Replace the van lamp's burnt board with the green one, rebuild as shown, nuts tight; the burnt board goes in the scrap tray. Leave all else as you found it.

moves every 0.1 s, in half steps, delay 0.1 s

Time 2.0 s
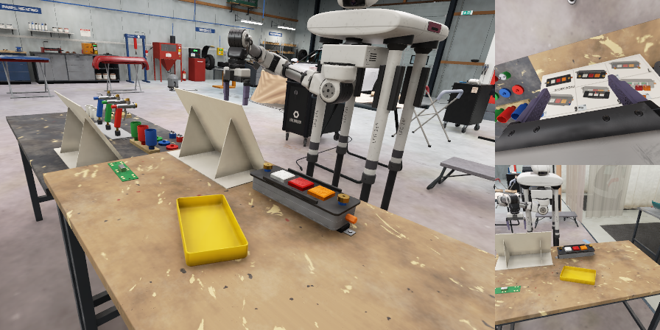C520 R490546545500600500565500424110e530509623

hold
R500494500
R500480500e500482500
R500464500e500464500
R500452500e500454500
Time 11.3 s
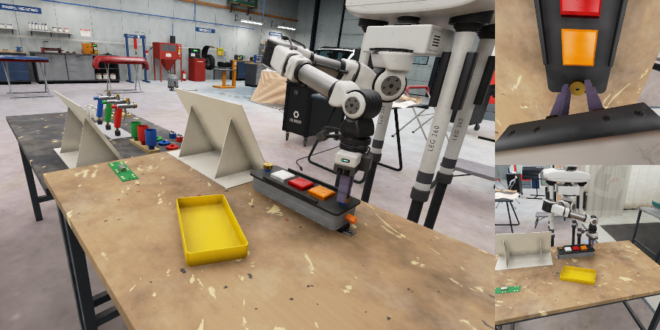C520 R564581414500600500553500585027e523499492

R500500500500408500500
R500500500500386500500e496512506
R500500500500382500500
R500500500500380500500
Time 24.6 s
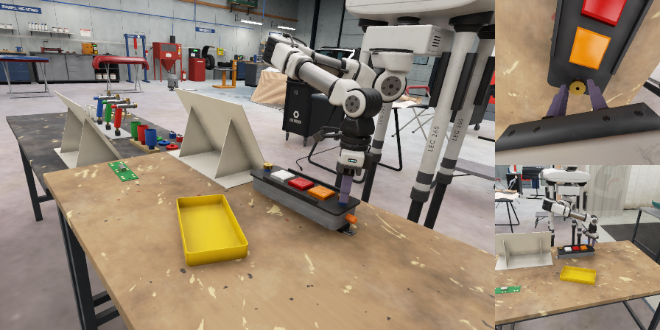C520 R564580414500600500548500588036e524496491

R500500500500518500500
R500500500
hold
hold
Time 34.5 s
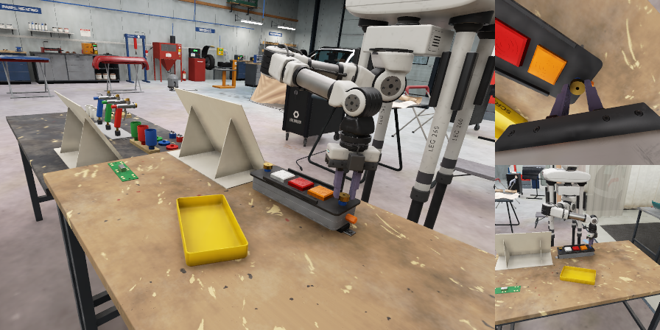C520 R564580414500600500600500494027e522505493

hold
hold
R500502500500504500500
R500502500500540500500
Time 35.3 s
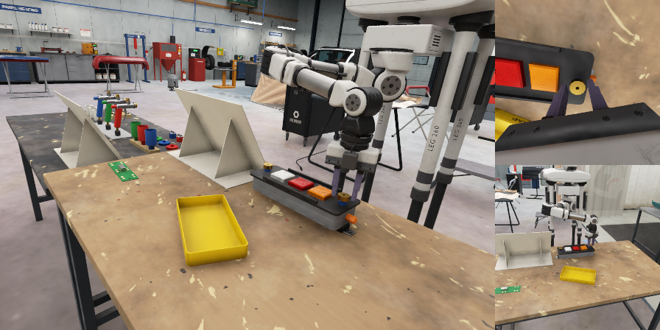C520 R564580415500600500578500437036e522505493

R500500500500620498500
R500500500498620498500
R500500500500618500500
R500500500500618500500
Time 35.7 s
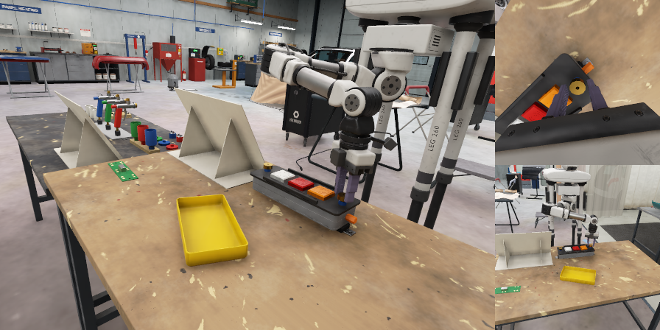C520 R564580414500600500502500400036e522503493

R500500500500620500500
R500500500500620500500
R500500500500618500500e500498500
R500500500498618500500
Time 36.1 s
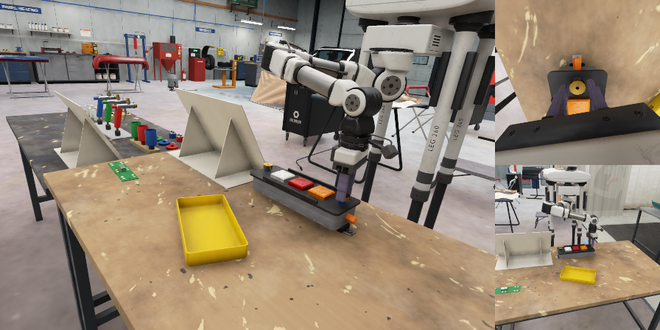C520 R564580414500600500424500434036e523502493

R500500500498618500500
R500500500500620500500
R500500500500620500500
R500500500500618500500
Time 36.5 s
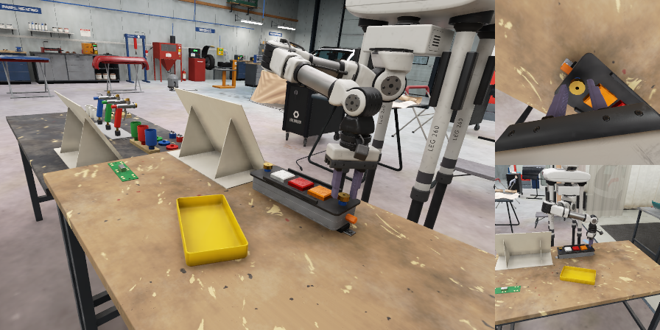C520 R564580414500600500401500516036e523500492

R500500500500618498500
R500500500500620498500
R500500500500620500500
R500500500500618500500e502494498
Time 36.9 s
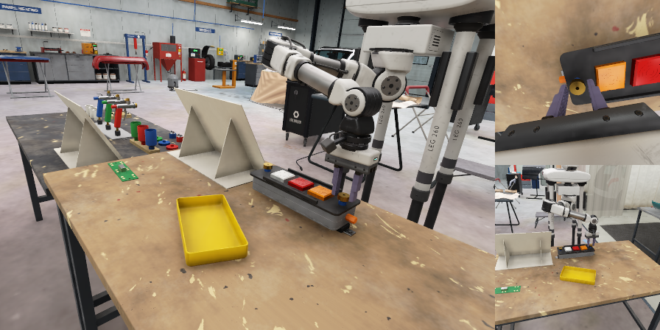C520 R564580414500600500449500586036e523498492

R500500500500618500500
R500500500500620500500
R500500500500616500485
R500500500500580500500
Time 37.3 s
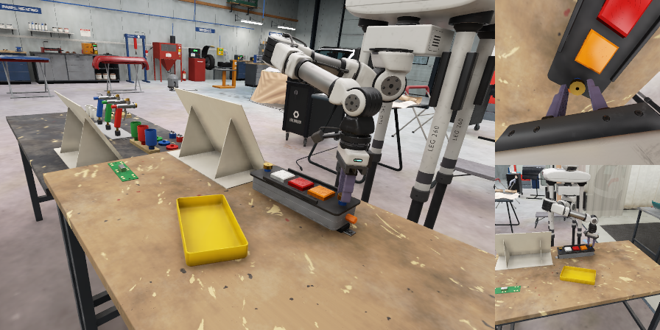C520 R564580414500600500533500595036e524496492

R500500500500534500500
hold
hold
hold
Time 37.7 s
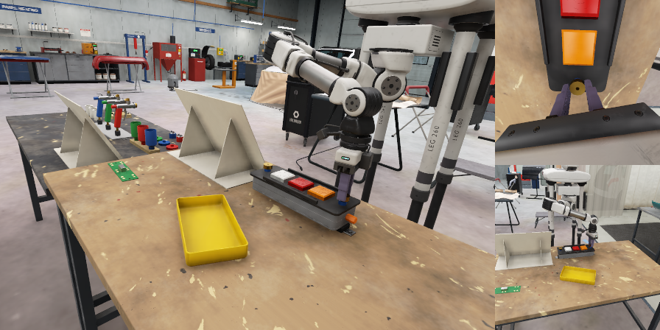C520 R564580414500600500555500583028e524495492

R500500500500496500493
R500500500500460500504
R500500500500414500500
R500498500500388500500e496516504
R500498500500382500500
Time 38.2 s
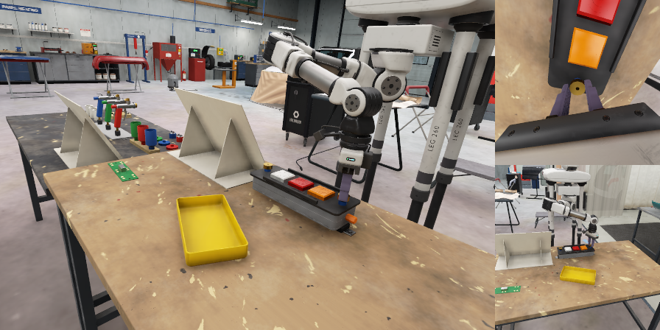C520 R564580414500600500517500598027e523497492

R500498500500382500500
R500498500500382500500
R500498502500380500500
R500498502500380502500
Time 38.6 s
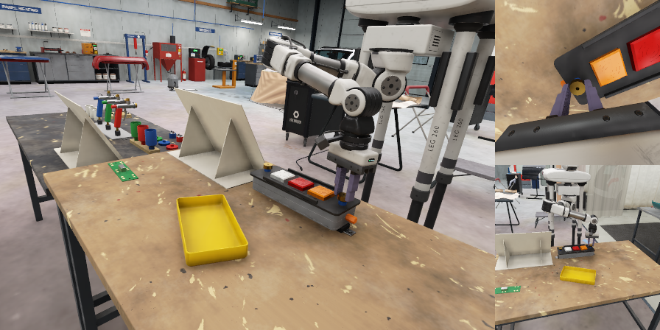C520 R564580414500600500436500577027e523499492

R500498502500380502500
R500498502500382500500
R500498502502382500500
R500498502500380502500
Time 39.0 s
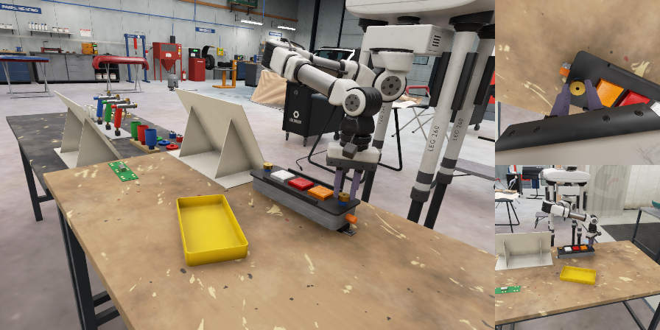C520 R564580414500600500400500501027e523501493

R500498502500380502500e498512502
R498498502500382502500
R498498502502382502500
R498498502500380502500
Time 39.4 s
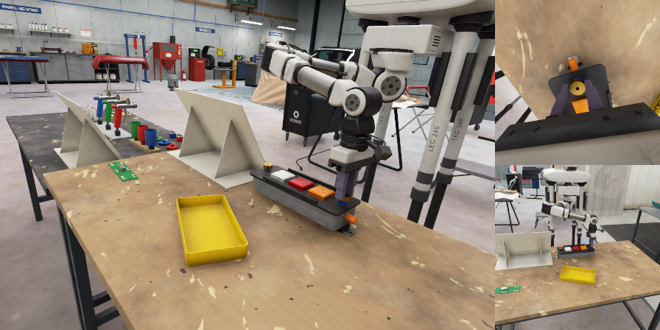C520 R564580414500600500435500424027e522503493

R498498502500380502500
R498498500500380502500
R498496500500382502500
R498496500500382502500
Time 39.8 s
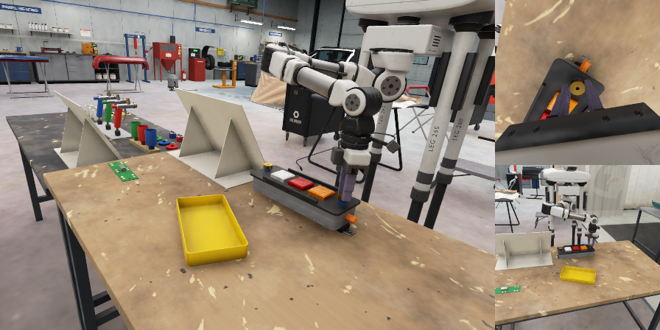C520 R564580414500600500517500402027e522504493

R498496500500380502500
R498496500500380502500e498510502
R498500500500382502500
R500500500502384500500
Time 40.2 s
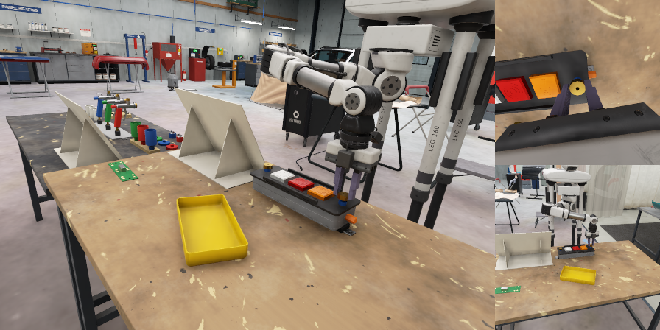C520 R564579414500600500587500450027e522505494

R500498500502420500500
R500496500500466500500
R500496500
hold
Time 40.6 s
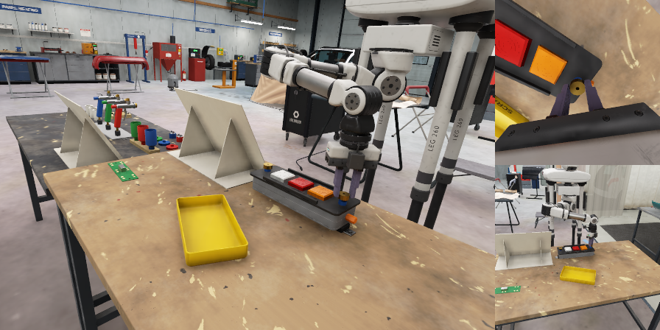C520 R564579415500600500600500494027e522505494

hold
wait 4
R500502500
hold
R500500500
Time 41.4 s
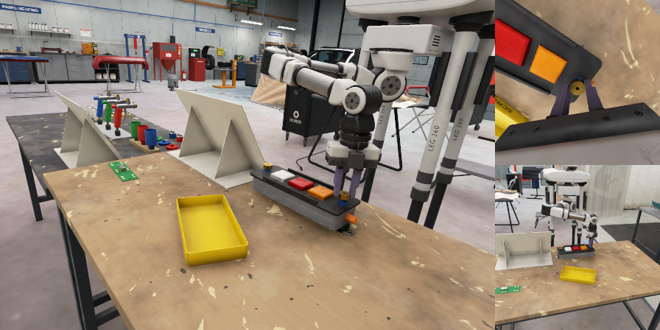C520 R564579415500600500600500494027e522505494

hold
R500492500
R500476500
R498462492500502500500
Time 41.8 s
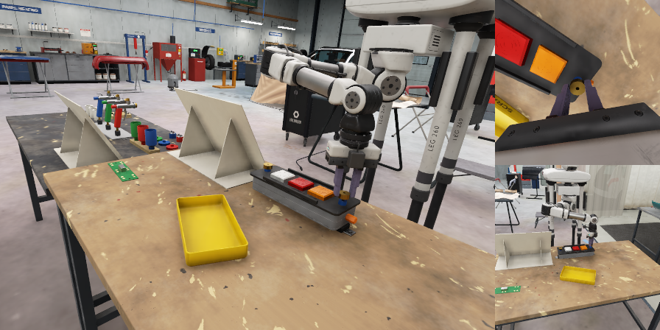C520 R564577414500600500600500494027e522504494

R489456473500508500500
R479464447500514500500
R472480423500522500500
R465496408500528500500
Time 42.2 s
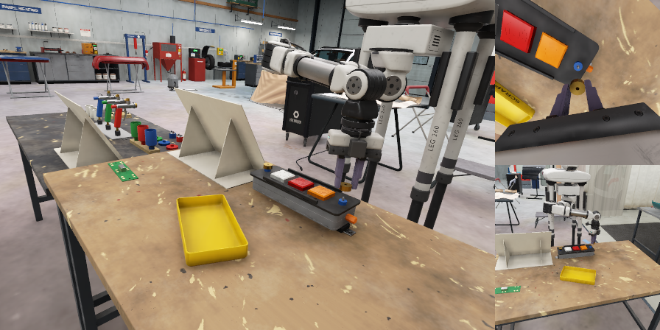C520 R560570404500600500599500484027e523501487

R463502402500530500500
R463510404500530502500
R467526414498530502500
R472546427498526502500
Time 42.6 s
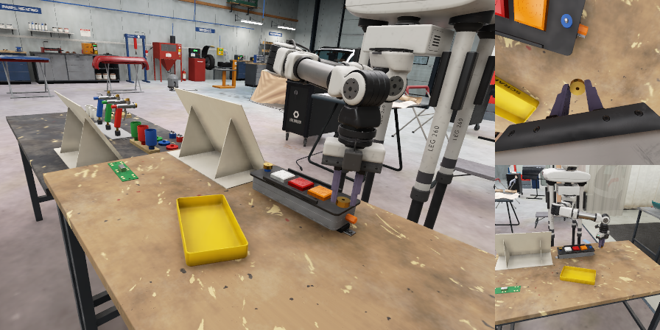C520 R553572384500600501593500463027e526504470

R477572443498514500500
R484590461
R493596482
R498586494
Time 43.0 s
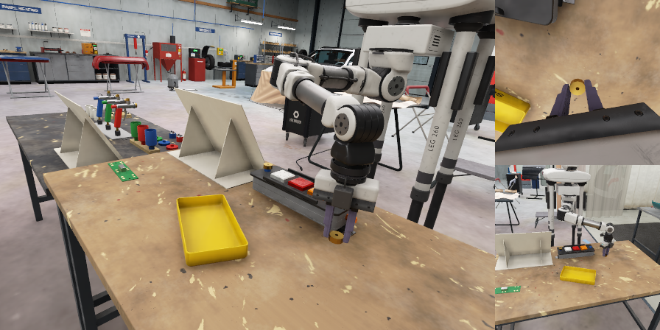C520 R549589376500600500590500457027e528513462

R500566500
R500546500
R500530502
R500518500
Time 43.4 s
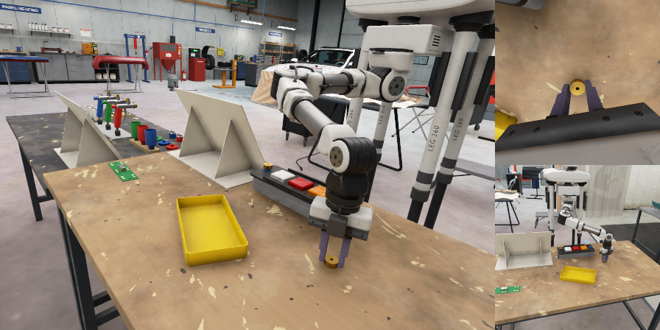C520 R549600376500600500590500457027e529519461

R500508500
hold
hold
R500502500
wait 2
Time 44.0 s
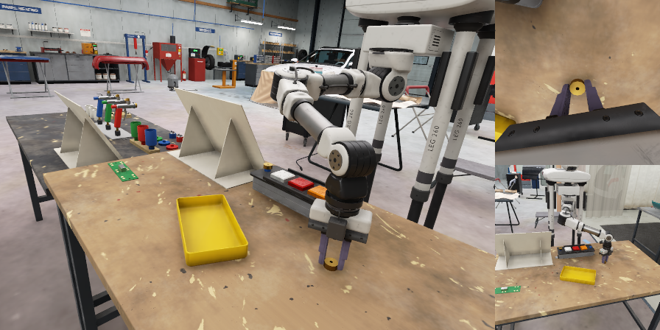C520 R549600376500600500590500457027e529519461

hold
R500500500
hold
hold
hold
R500500500500500500515
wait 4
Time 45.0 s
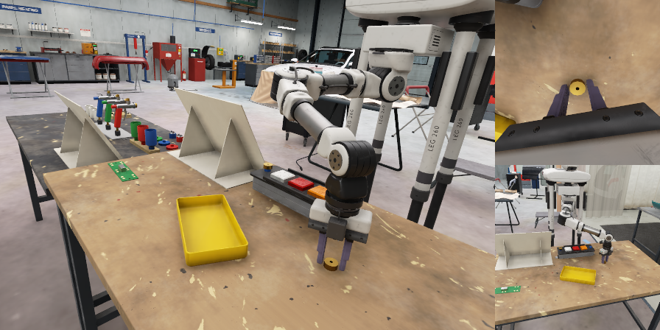C520 R549600376500600500590500457042e529519461

hold
R500498500
R500486500
R500470500
R500444500
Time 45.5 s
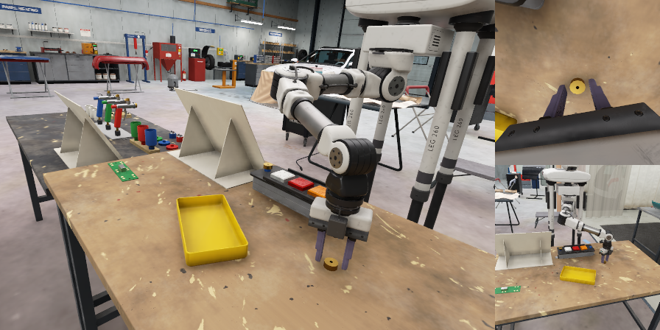C520 R549597376500600500591500457042e529517462

R502420502
R505406514
R512406529500500500491
R518426545500492500500
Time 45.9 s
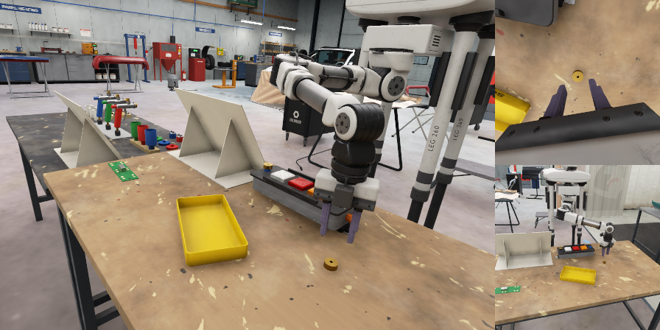C520 R550579378500600499590500457042e527507466

R523452561502480500500
R528476577502472500500
R533488588502470500500
R537496594500472500500
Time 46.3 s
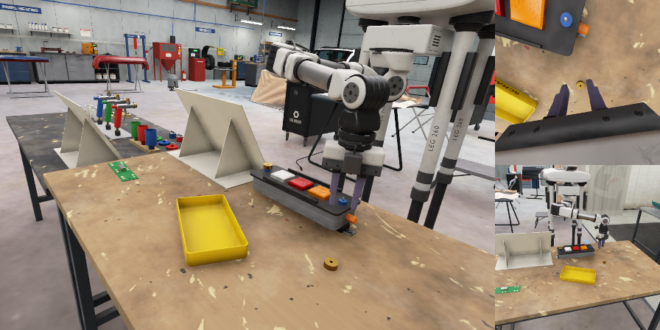C520 R556572394499600500597501474033e524502478

R539502596500472500500
R535514586502474500500
R528526571502478498500
R516540543502488498500
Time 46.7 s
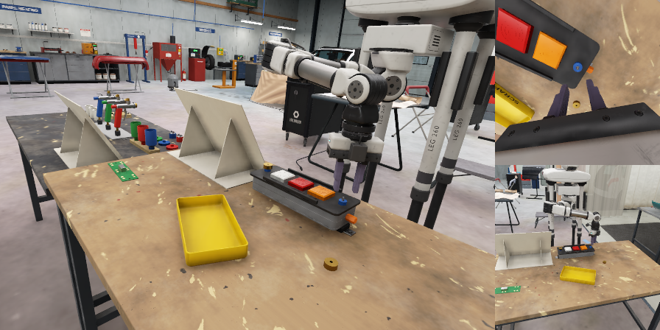C520 R563574412499600500600501492033e523502492

R507548520
R502542504
R500530500
R500514500
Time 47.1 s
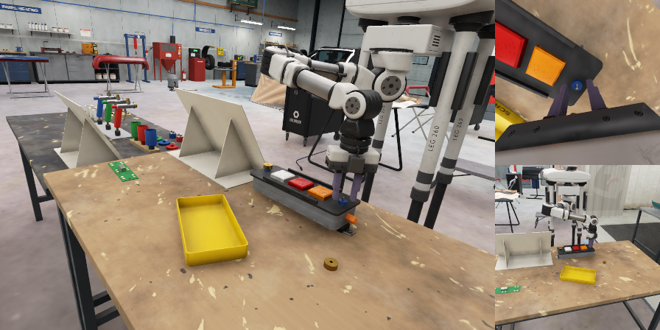C520 R564583414500600500600500494033e522506493

hold
hold
R500500500500498500480
hold
hold
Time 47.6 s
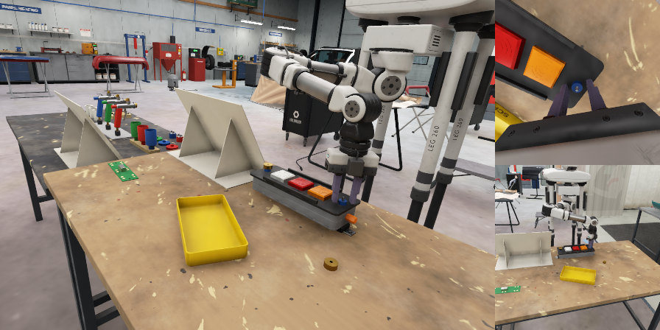C520 R564583414500600500600500495033e522506492

hold
hold
hold
R500500500500500500493
R500500500500500500504
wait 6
R500482500
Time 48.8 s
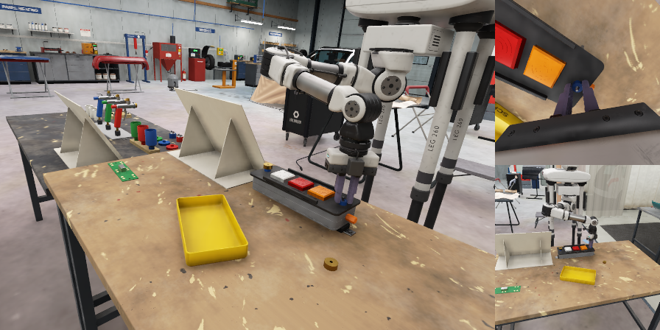C520 R564583414500600500600500495019e522506492

R500464498
R500446494
R499442488500506500500
R498456464500532500500
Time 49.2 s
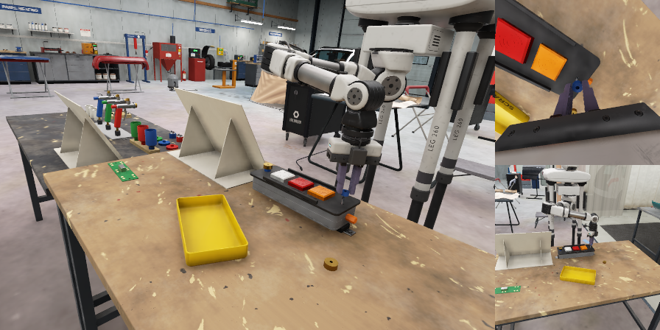C520 R564573413500600500600500493019e523501493

R499476440500560500500
R497490414500582500500
R497498398500592500500
R496500392498596500500
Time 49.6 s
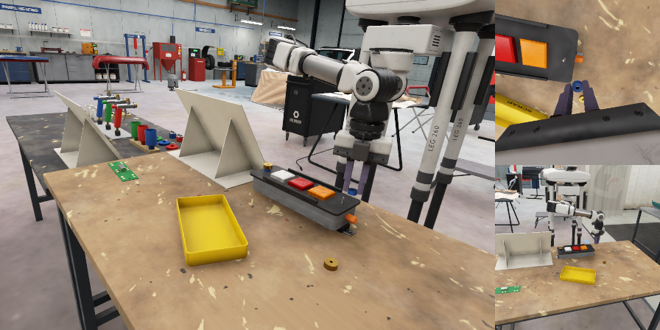C520 R564570396500600501581501442019e525498477

R496502392498598500500
R497504398498600500500
R497508406498598500500
R498518418498594500500
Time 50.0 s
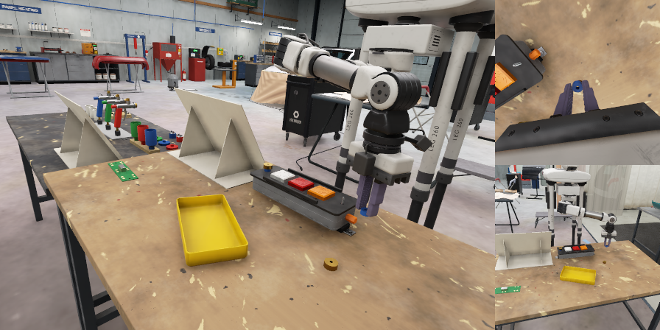C520 R563571375500600501523501403019e532499459

R496532432500590500500
R497560444500570502500
R498586454498548502500
R499598472498536500500
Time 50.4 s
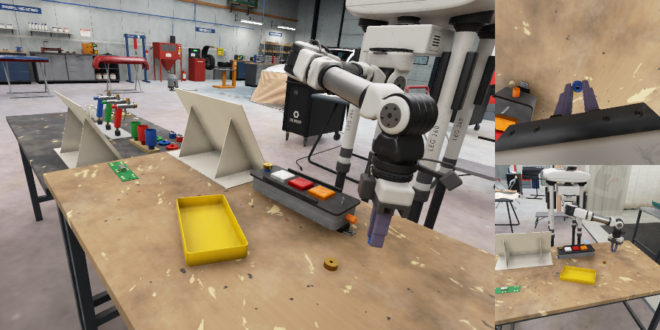C520 R563582362500600501471501404019e537505447

R497596488498530500500
R500578498498522500500
R500556502500514500500
R500534502500508500500
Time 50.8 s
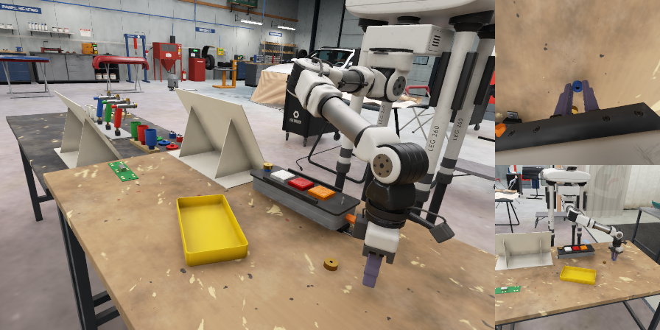C520 R562598361500600500455500411019e538514444

R500522500
R500512500
hold
hold
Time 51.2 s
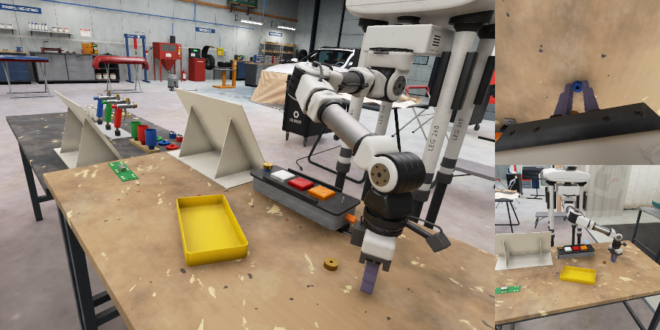C520 R562600361500600500453500412019e539515444

R500502498
hold
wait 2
R500500500
hold
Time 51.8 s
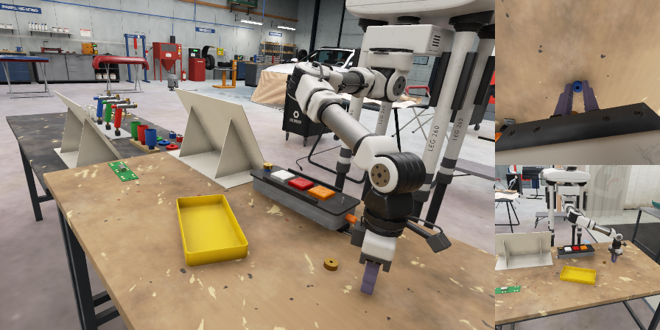C520 R562600361500600500454500411019e539515444

hold
hold
hold
R500500500500500500514
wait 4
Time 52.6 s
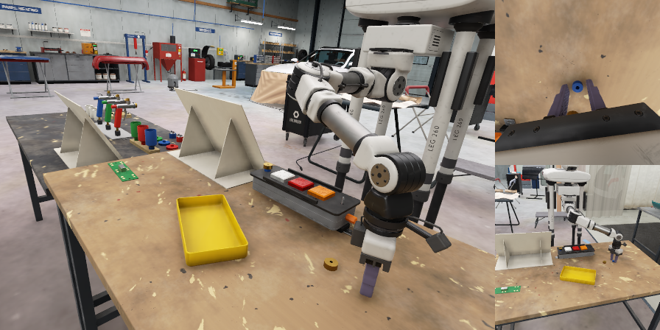C520 R562600361500600500454500411033e539515444

hold
R500492500
R500480502
R500456502
R498426502
R496406508
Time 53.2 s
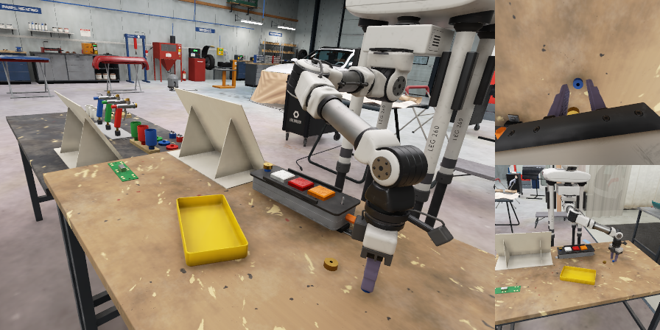C520 R562593361500600500454500411033e538510445

R491400521
R484410539500506500509
R475430555500520500500
R472456572502542500500
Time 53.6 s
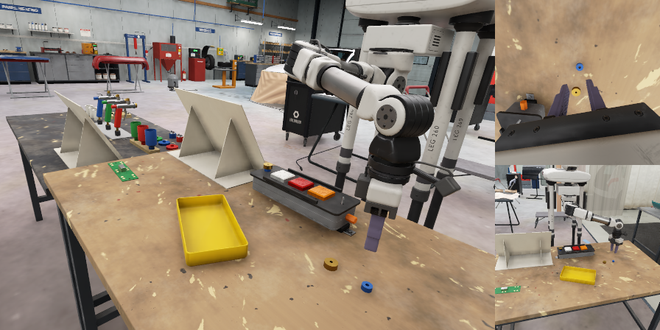C520 R560574367500600499451499413035e534499455

R466476582502564500500
R463490590500574500500
R461496596500570500500
R459500598502564500500
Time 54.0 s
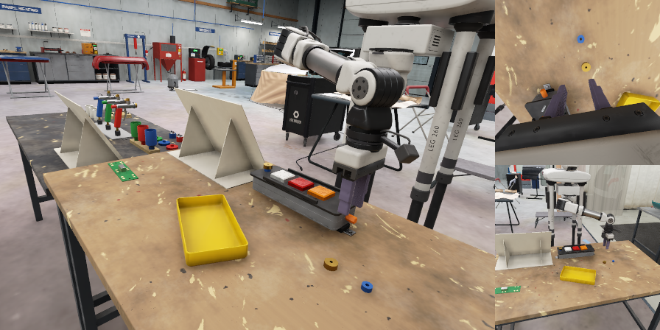C520 R553569385499600499417499444042e528491473

R459500598502562498500
R459500600500560498500e484502605
R459500600500560500500e488508609
R457500600500560500500
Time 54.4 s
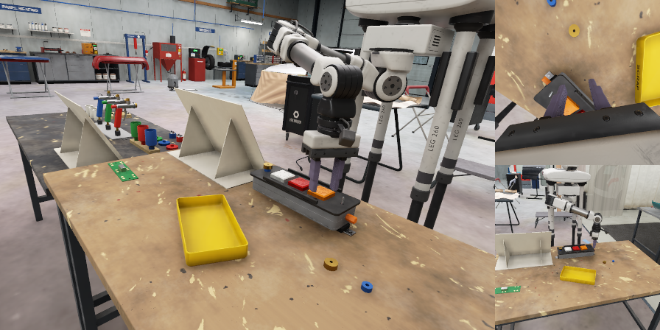C520 R544569406500600499401500486042e525490495

R459500600502560500500
R459500600502562500500e510510606
R457500598502562500500e514518607
R457500598500560500500
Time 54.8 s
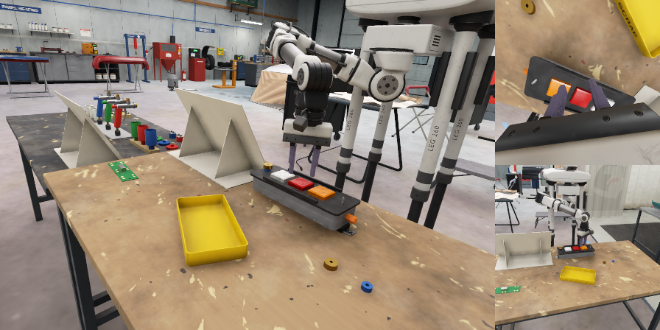C520 R535569427500600500405500531042e528490518

R459500600500560500500
R461500600500560500500
R459500600502560500500e543496588
R461506592502556500500e539520586
